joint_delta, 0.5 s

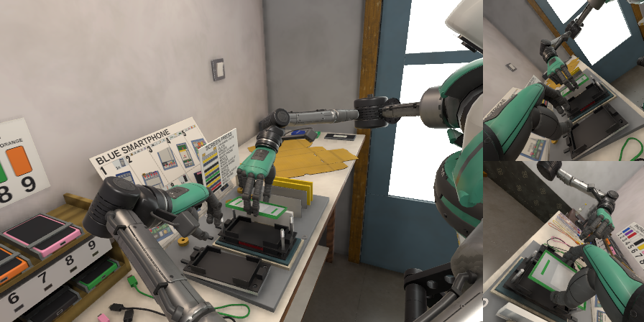R joints 79 37 -74 96 106 -56 -42, 476 30 128, 3 22 -97, -1 97 22, 59, tips 15 11 125, 24 85 125, 7 85 125, -10 42 56, -22 42 51. L joints 61 53 -42 84 122 -82 -68, 506 194 167, 1 -37 -93, 1 93 -37, 19, tips 15 -30 124, 24 -64 125, 6 -64 125, -10 -41 66, -21 -39 59. Torso joints 258. Base. Camera 198 558 494, 47 -79 -38, -87 -48 -9

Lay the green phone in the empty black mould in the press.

R535431426445436461554485t503546486i499477497m498476494r500500500l501500501 L508503496497490487503501t499500500i500500500m500499500r500500499l500500499 B500500500
